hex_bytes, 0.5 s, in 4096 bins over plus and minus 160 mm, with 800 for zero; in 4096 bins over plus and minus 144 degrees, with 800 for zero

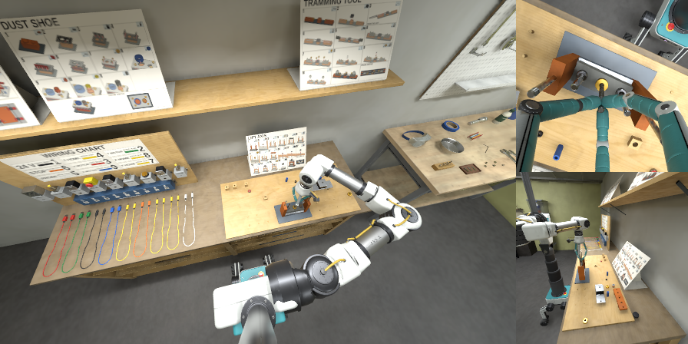R 219 907 384, 0 100 0, -100 0 -9, 3, tips 0 -8 199, 6 2 199, -7 5 199. Base. Camera 1088, 0 84 54, 100 1 0

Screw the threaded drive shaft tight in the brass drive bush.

800800800800800800ECB80076481F8EA83183874A8C984B800800800
